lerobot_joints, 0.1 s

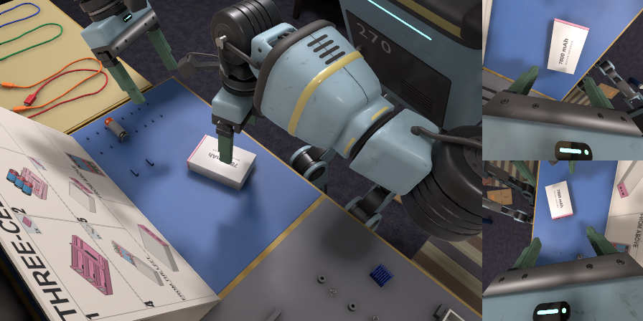R joints 132 36 -92 78 -55 89 -76, 558 -152 167, -22 42 -88, 87 49 1, 88. L joints 124 12 -84 94 92 -96 23, 478 -10 107, 1 0 -100, -87 -50 -1, 90. Torso joints 333. Camera 731 326 595, -37 -48 -80, -82 57 4
{"right_j1.pos": 132.4, "right_j2.pos": 35.9, "right_j3.pos": -91.8, "right_j4.pos": 77.8, "right_j5.pos": -55.0, "right_j6.pos": 88.5, "right_j7.pos": -76.0, "right_grip.pos": 80, "left_j1.pos": 124.1, "left_j2.pos": 11.5, "left_j3.pos": -83.7, "left_j4.pos": 94.1, "left_j5.pos": 92.0, "left_j6.pos": -96.2, "left_j7.pos": 22.7, "left_grip.pos": 82, "t1.pos": 333.1}

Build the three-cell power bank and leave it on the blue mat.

{"right_j1.pos": 132.5, "right_j2.pos": 35.9, "right_j3.pos": -91.8, "right_j4.pos": 77.8, "right_j5.pos": -55.0, "right_j6.pos": 88.5, "right_j7.pos": -76.0, "right_grip.pos": 80, "left_j1.pos": 124.5, "left_j2.pos": 12.5, "left_j3.pos": -83.1, "left_j4.pos": 95.5, "left_j5.pos": 92.8, "left_j6.pos": -97.0, "left_j7.pos": 23.2, "left_grip.pos": 82, "t1.pos": 333.0}
